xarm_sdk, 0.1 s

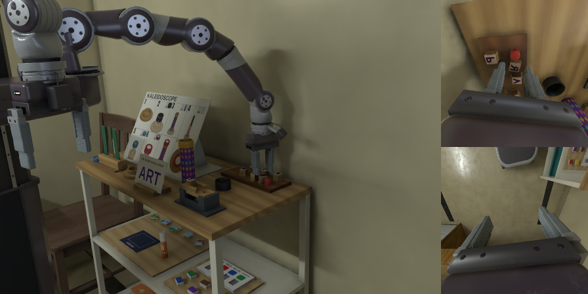R 344 -65 290, 0 0 -100, 0 100 0, 94. L 365 600 58, 0 1 -100, -50 -86 0, 38. Base. Camera 938 -407 459, -57 78 -27, 81 58 -5
right.set_servo_cartesian([343.8, -65.0, 289.7, -179.9, -0.1, -180.0])
right.set_gripper_position(850)
left.set_servo_cartesian([365.2, 599.7, 57.6, -179.8, 0.3, -30.3])
left.set_gripper_position(343)
base.move(0.0, 0.0, 0.0)

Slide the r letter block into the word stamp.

right.set_servo_cartesian([343.9, -64.9, 289.7, -180.0, -0.1, -180.0])
left.set_servo_cartesian([365.1, 599.1, 43.1, -179.7, 0.3, -30.5])
